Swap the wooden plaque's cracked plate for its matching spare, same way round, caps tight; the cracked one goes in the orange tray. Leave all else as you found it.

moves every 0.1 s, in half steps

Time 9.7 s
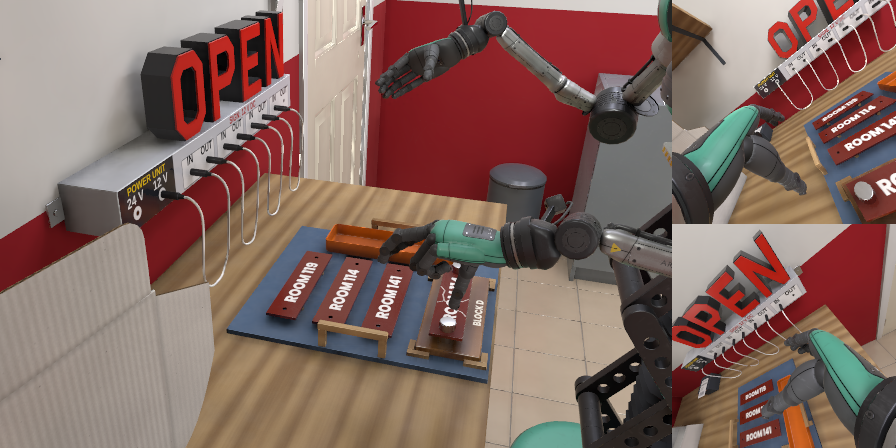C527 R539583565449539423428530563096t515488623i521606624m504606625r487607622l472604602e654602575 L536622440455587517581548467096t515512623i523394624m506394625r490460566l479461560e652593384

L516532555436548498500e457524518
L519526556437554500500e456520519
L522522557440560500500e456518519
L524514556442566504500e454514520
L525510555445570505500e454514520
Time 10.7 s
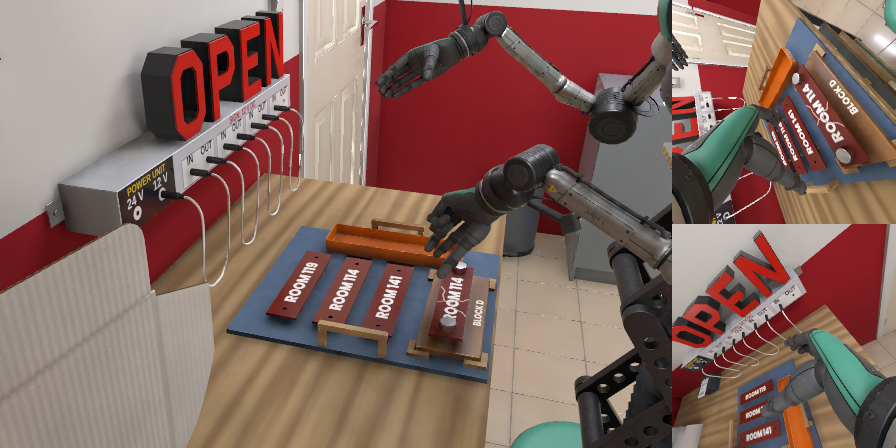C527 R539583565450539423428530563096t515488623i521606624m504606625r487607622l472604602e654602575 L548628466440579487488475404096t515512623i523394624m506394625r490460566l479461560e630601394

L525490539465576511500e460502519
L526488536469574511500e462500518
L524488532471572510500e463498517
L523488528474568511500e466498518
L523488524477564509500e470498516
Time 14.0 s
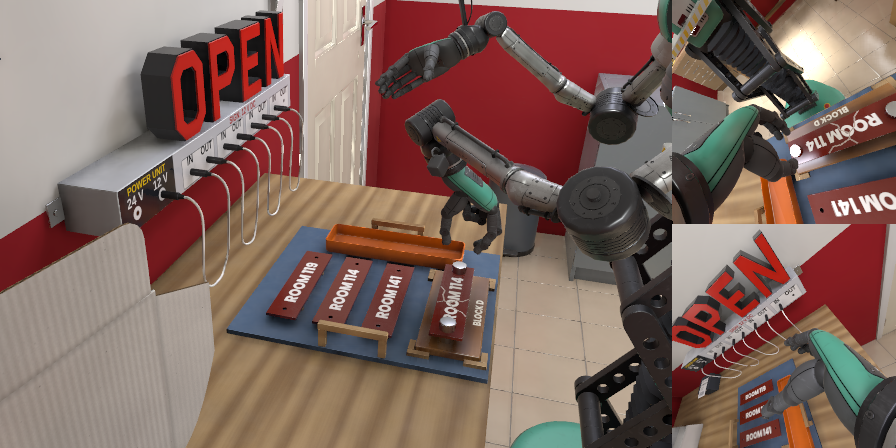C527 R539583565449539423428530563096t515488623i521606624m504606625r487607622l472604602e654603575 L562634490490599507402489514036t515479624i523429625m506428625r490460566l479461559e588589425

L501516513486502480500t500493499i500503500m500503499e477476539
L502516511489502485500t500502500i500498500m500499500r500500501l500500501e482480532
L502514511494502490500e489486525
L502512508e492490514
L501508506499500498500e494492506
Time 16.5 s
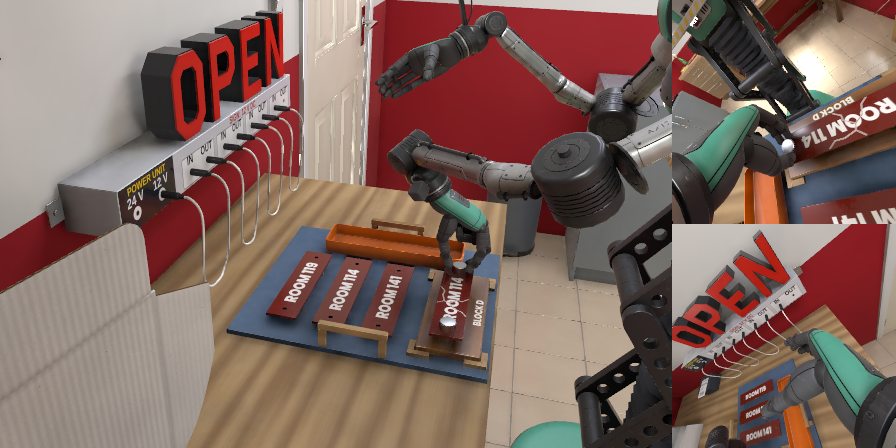C527 R539583565450539423428530563096t515488623i521606624m504606625r487607622l472604602e654602575 L562647494500600500401500515019t515470624i524436625m506436625r490460566l479461559e582581434

L500500500500484500500t503475490i498512495m500512494l500500497
L500498500500468500500t503474490i498513496r500500497
L502498499500448500500t503474490m499512495r500500497l501499498
L502498499502434499500i498513496m499513495l501499498
L502500499502438499500r500500497l501499498
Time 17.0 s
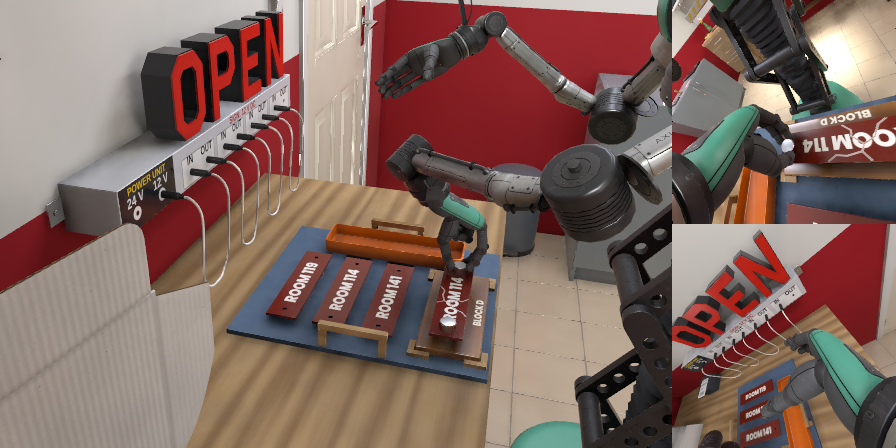C527 R539583565450539423428531563096t515488623i521606624m504606625r487607622l472604602e654602575 L562647494500600500402500482016t515468624i524437625m506437624r491460561l479460555e584584427

L500500500502452499500t503476490i497512496m500511495r500500497l500500498
L500500500500474500500t503478492i498510497l500500498
Lt503480493m500509496r499499498l500500498
Lt503481493i498510497l500499498
Lt503482494i498509497m500508496r500499499
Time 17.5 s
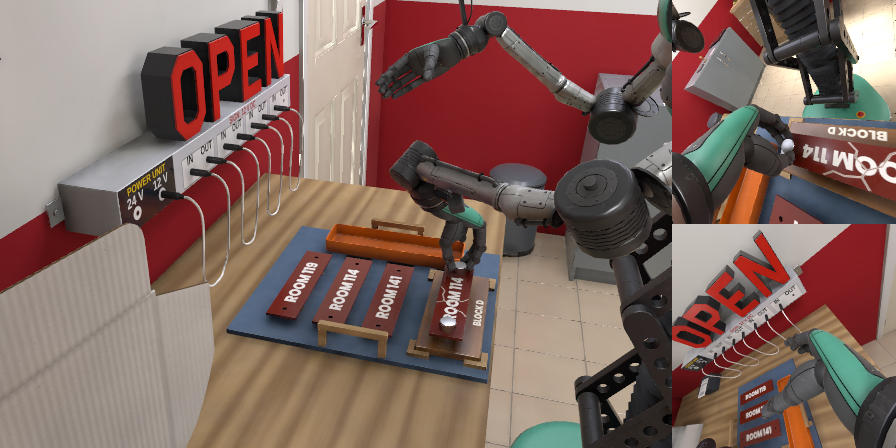C527 R539583565450539423428530563096t515488623i521606624m504606625r487607622l472604602e654602575 L562647494500600500408500461017t515469624i524437625m506437625r490459558l479459552e586586422

L500500500500496500500t502484495i498508498m500507497r500499499l500499499
L500500500500474500500t502486495r500499499
L500500500500446500500t502487496i498507498m499506498
L500500500501418502500r500499499e532510428
L500500500503398501500t501488497i499507498
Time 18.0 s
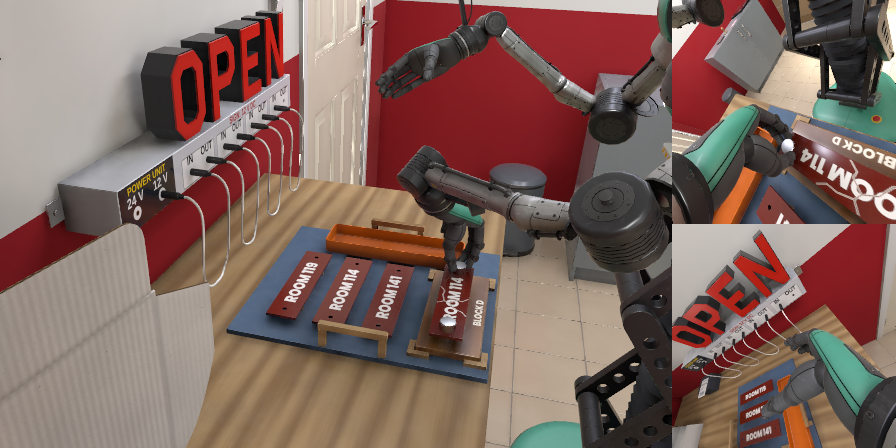C527 R539583565450539423428531563096t515488623i521606624m504606625r487607622l472604602e654602575 L562647494500600499426499432017t516469624i523436625m506437625r490458556l478458551e590587414

L500500500503390501500m500505498r500499499
L500500500502388499500i499506498
L500500500502388499500
L500500500503390501500m500504498
L501500502503392501500t501488496
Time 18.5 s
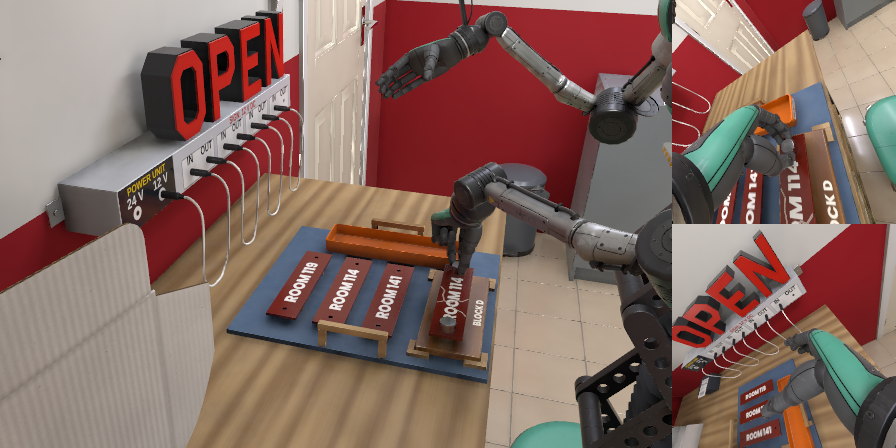C527 R539583565450539423428530563096t515488623i521606624m504606625r487607622l472604602e654602575 L563647493500600499514499401018t515469624i524436625m506437624r490457556l478458551e603590396

L501500502503392501500
L499500503500390500500
L499500503500388500500
L499500503500386500500
L498500501500384500500
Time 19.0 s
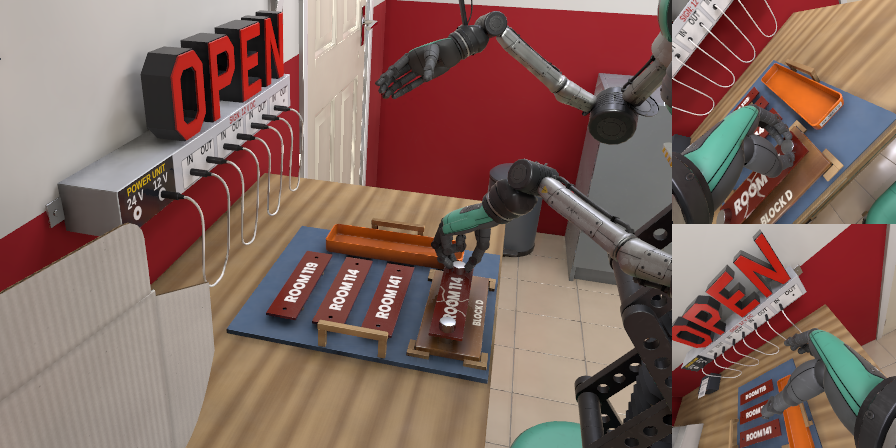C527 R539583565450539423428530563096t515488623i521606624m504606625r487607622l472604602e654602575 L562647494500600501589500455018t514470624i524437625m506437624r490457556l478458551e619604404

L498500501497384499500
L498500501497386499500t503488497
L501500502497400499500e521522611
L501498502497420499500
L501498502497452499500
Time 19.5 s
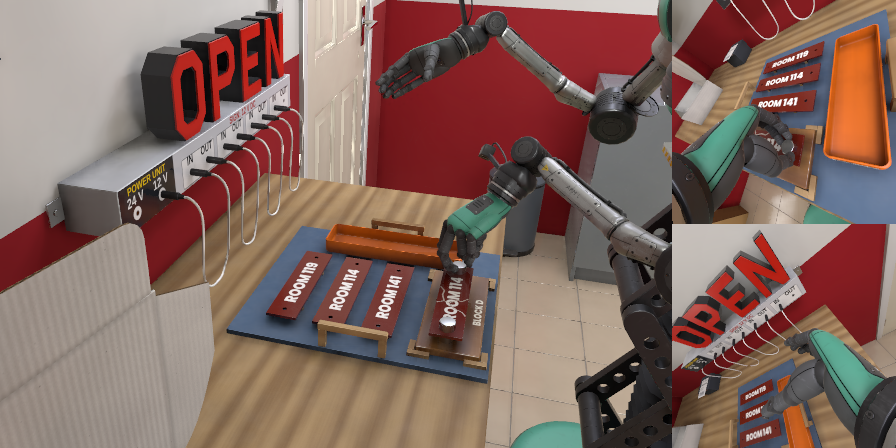C527 R539583565449539423428530563096t515488623i521606624m504606625r487607622l472604602e654602575 L562647494499600501591500542018t514470624i524437625m506437624r490457556l478458551e628612431

L500500500497478499500
L500500500
hold
hold
hold
hold
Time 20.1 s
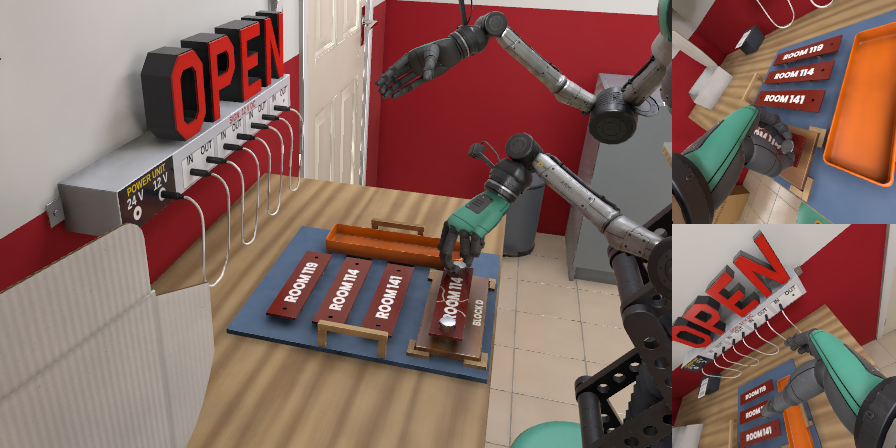C527 R539583565450539423428530563096t515488623i521606624m504606625r487607622l472604602e654602575 L562647494500600500586500551018t514470624i524437625m506437624r490457556l478458551e628612434

hold
L500498500500502500500t502493498i499503499m500503499
L500498500500506500500t500499500i500501500m500501500
L500498500500528500500t500501500i500499500m500499500
L500498500500556500500t500501500i500499500m500498500
L499498498500586500500t500502500i500498500m500498500
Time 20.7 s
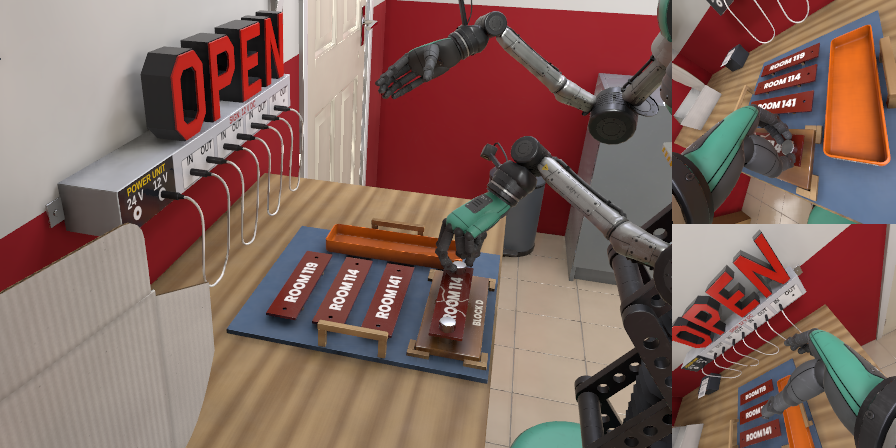C527 R539583565450539423428531563096t515488623i521606624m504606625r487607622l472604602e654602575 L562646494500600500597500526022t514472624i523435625m506435625r490457556l478458551e628612428

L501500497500606500500t500502500i500497500m500497500e470472386
L501500497500616500500t500505500i500495500m500495500r500501502l500501501
L499500498500618500500t500505500i500495500m500495500r500501503l500501503
L500498500502618499500t501504500r500502507l500501503
L500498500502618499500l501501505
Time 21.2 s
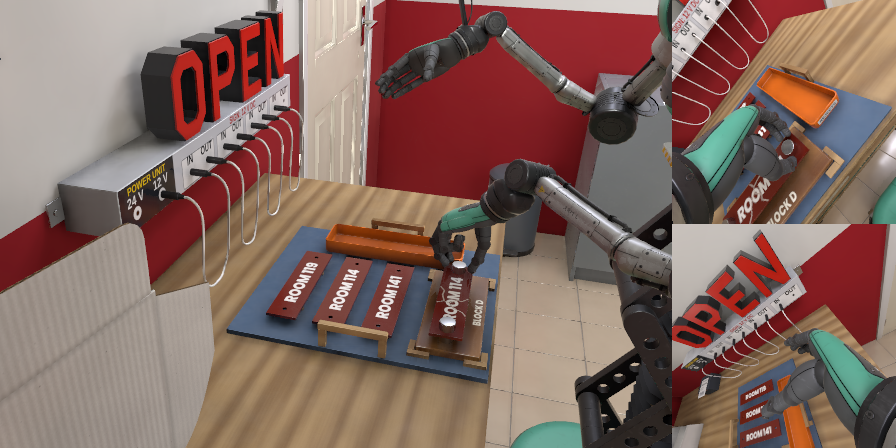C527 R539583565450539423428530563096t515488623i521606624m504606625r487607622l472604602e654602575 L562646494500600499573500432033t515478624i524429625m506429625r490459561l478460554e617601402

L499498498502616499500l500500503
L496498498502614499500r500500503l500500503
L496498498502612499500
L496498500502612499500r500500502l500500502
L498498501499614498500
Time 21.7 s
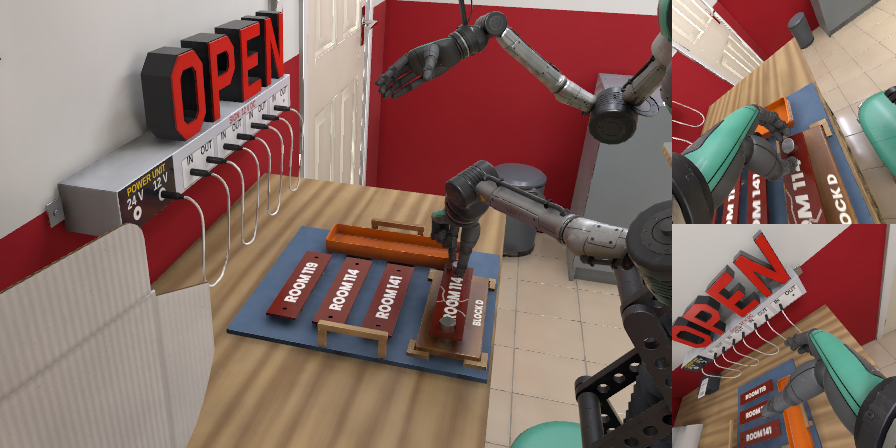C527 R539583565450539423428530563096t515488623i521606624m504606625r487607622l472604602e654602575 L562646493499600500482499402034t515478624i524429625m506429625r490460565l478460558e599587398

L501498502499616498500r500500501l501501502
L501498502499618498500
L501500502499620498500t500499500i500501500
L501500502499620498500t500493500i500504500m501504500
L501498502497618499500t500491500
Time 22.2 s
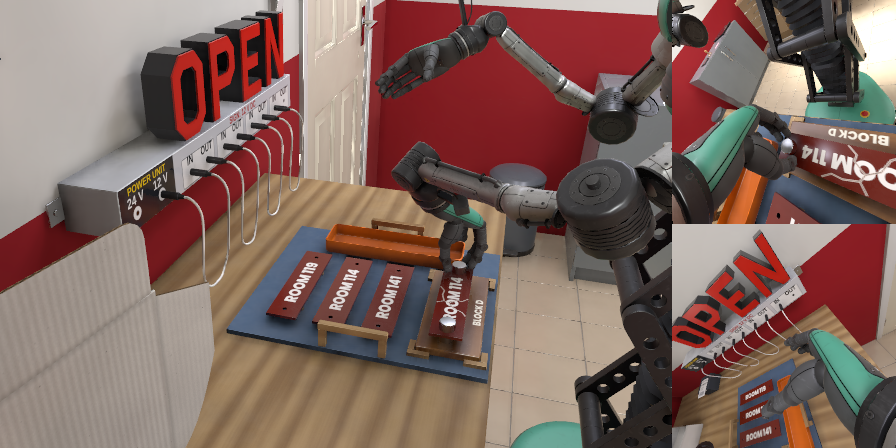C527 R539583565449539423428530563096t515488623i521606624m504606625r487607622l472604602e654602575 L562647493499600501406500465028t515474624i524431625m506431625r490460566l479461560e586585420

L501498502497604499500t500496500i500504500
L501498502497584499500t500497500i500504500m500504500
L502500499497552499500t500498500i500504500e487482540
Lt500497500i500504500m500504500
Lt500497499i500501500m499500500l500500499
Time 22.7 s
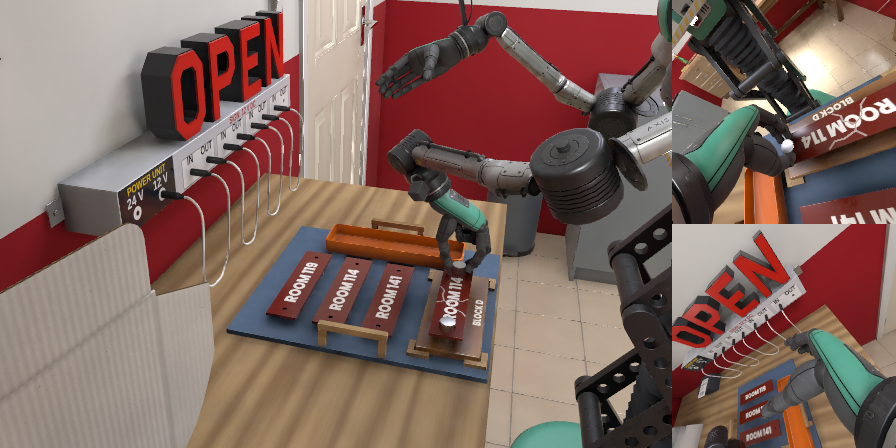C527 R539583565450539423428531563096t515488623i521606624m504606625r487607622l472604602e654602575 L562646494500600500401500515020t515471624i524436625m506436625r490460566l479461560e581580434

L500500500500500500500t501491498i499502499m500502499r500500497l500500498
Lt501486496i499505498m500505498l500500497
Lt501487496r500500497
L503498501500478500500t501487496i499507498m500507498r500500497l501499497
L503498501500450500500
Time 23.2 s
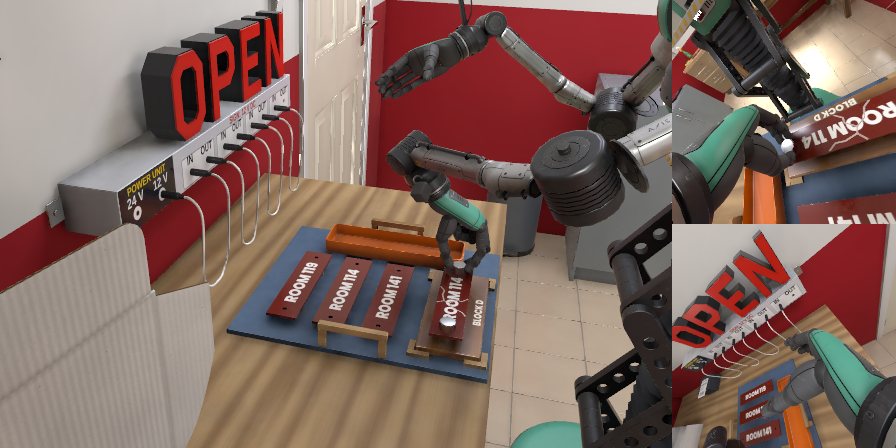C527 R539583565450539423428531563096t515488623i521606624m504606625r487607622l472604602e654602575 L562646494500600500400500505018t515469624i524436625m507436625r491460562l479460556e581580433

L502500499500420500500r500500497l501499498
L502500499502398499500r500500497l500500498
L502500499502384499500
L500500500502382499500m499505498r499499497l500500498e543516396
L500500500503382501500
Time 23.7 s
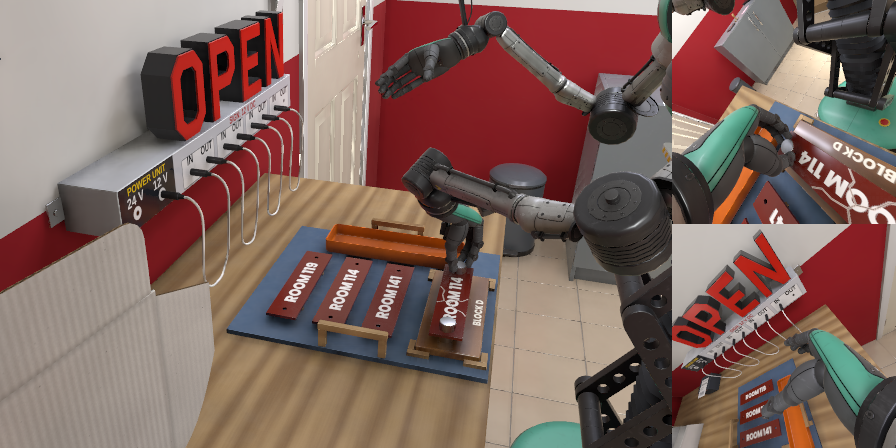C527 R539583565450539423428530563096t515488623i521606624m504606625r487607622l472604602e654602575 L562647494500600499436500423018t515469624i524437625m506436625r490459558l479460553e589586413

L500500500503382501500
L500498500503384501500r500499499l500499499
L500498500502390499500e555512444
L500500500502392499500
L501500502502392499500m500506498r500498499l500499499
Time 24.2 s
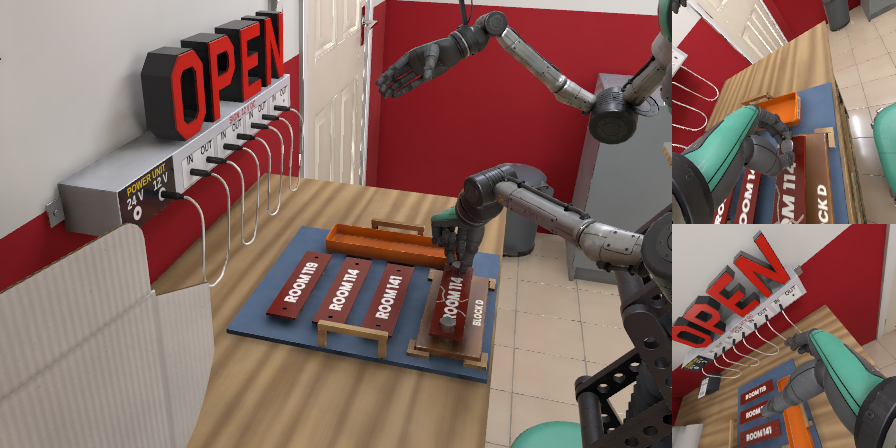C527 R539583565450539423428530563096t515488623i521606624m504606625r487607622l472604602e654602575 L563647493501600500529499404018t515469624i524436625m506436625r490458556l478459552e602589396

L501500502501390502500
L499500503501386502500
L498500501500382500500
L498500501500380500500
L498500501498380501500
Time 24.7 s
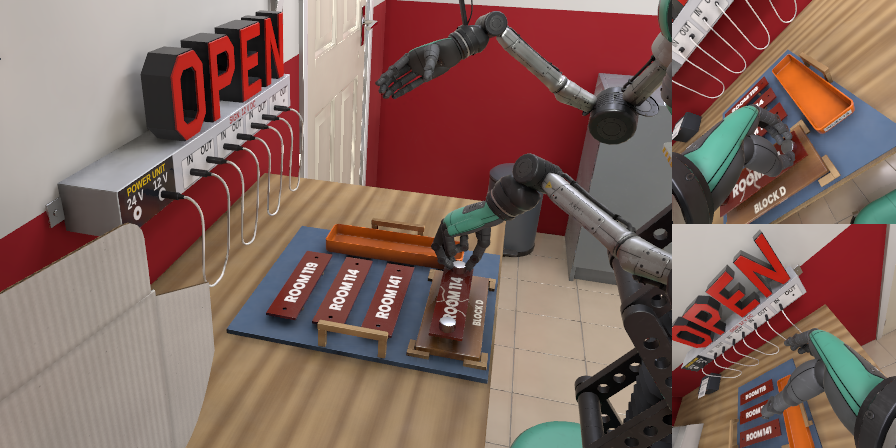C527 R540583565450539423428530563096t515488623i521606624m504606625r487607622l472604602e654602575 L563646494500600501596500473018t515469624i524437625m506436625r490457556l478458551e619604406

L498500501498380501500
L500500500497390499500
L500500500497408499500e515518605
L500500500497436499500t501493498i500503499m500503499
L500498500497468499500t500499500i500501500m500501500
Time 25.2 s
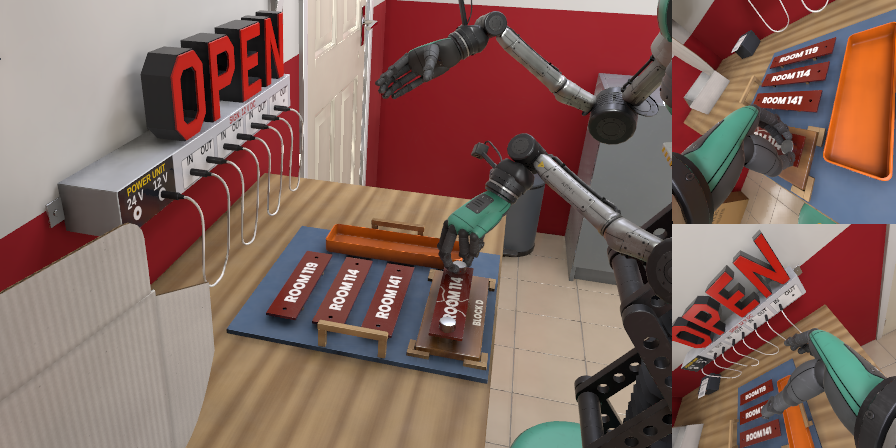C527 R539583565450539423428531563096t515488623i521606624m504606625r487607622l472604602e654602575 L562646494500600501587500549018t515470624i524437625m506437625r490457556l478458551e626612431

L502498499497504499500t500501500i500499500m500499500
L502500499500538500500t500501500i500498500m500498500
L502500499500568500500t500502500i500498500m500498500
L499500498500594500500t500502500i500497500m500497500e476478396
L499498498500612500500t500506500i500495500m500495500r500501502l500501501
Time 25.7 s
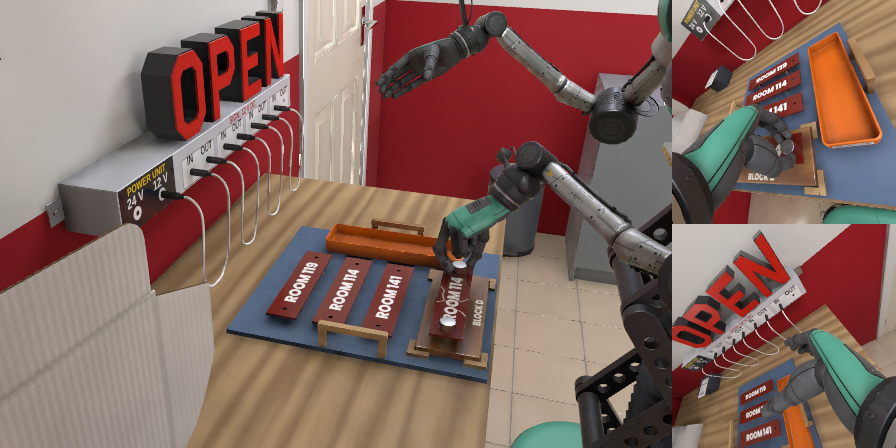C527 R540583565450539423428530563096t515488623i521606624m504606625r487607622l472604602e654602575 L562646494500600500600500500025t514473624i524433625m506433625r490457556l478458551e624610420

L500498500500618500500m500495500r500502506l501502505
L500498500500620500500i500497500r500501504l500502503
L500498500500620500500r500503504l501502505
L500498500502616499500i500499500r500502504l500501504
L499498498502612499500
